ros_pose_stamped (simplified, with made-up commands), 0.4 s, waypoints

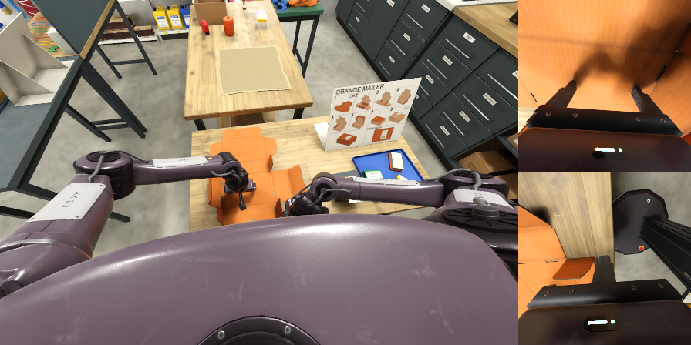R 237 -143 58, 1 14 -99, -100 1 -1, 0. L 412 29 16, 21 0 -98, 2 100 0, 104. Base. Head -9 63. Camera 112 -9 764, 45 -7 -89, -15 -99 0
right_pose: {position: {x: 0.2365, y: -0.1431, z: 0.0581}, orientation: {x: -0.700, y: 0.710, z: 0.047, w: 0.053}}
right_gripper: {position: 0.0000}
left_pose: {position: {x: 0.4116, y: 0.0288, z: 0.0164}, orientation: {x: 0.010, y: 0.994, z: -0.001, w: 0.105}}
left_gripper: {position: 0.1039}
base: {forward: 0.0000, left: 0.0000, turn_left: 0.000}
head: {pan: -0.150, tilt: 1.099}

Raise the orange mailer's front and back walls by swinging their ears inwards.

right_pose: {position: {x: 0.2391, y: -0.1430, z: 0.0560}, orientation: {x: -0.699, y: 0.712, z: 0.048, w: 0.053}}
left_pose: {position: {x: 0.4103, y: 0.0288, z: 0.0029}, orientation: {x: 0.010, y: 0.995, z: 0.000, w: 0.104}}
left_gripper: {position: 0.1040}
base: {forward: -0.0001, left: 0.0000, turn_left: 0.000}
